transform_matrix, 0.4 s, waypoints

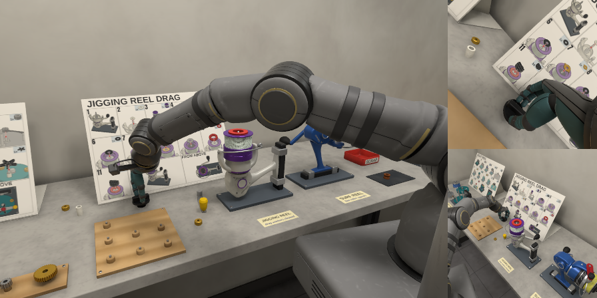R 503 461 31, 0 0 -100, 97 23 0, 28, tips 13 19 105, 20 59 105, 5 60 106. Base. Camera -198 400 390, 92 -22 -33, -23 -97 -1
matrix: -0.230 0.973 0.002 0.503 0.973 0.230 0.001 0.461 0.000 0.002 -1.000 0.031; gripper: 0.028; thumb: 0.013 0.019 0.105; index: 0.020 0.059 0.105; middle: 0.005 0.060 0.106
base: 0.000 0.000 0.000

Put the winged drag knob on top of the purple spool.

matrix: -0.231 0.973 0.001 0.503 0.973 0.231 -0.001 0.461 -0.002 0.001 -1.000 0.031; gripper: 0.021; thumb: 0.013 0.025 0.105; index: 0.020 0.055 0.106; middle: 0.005 0.054 0.106
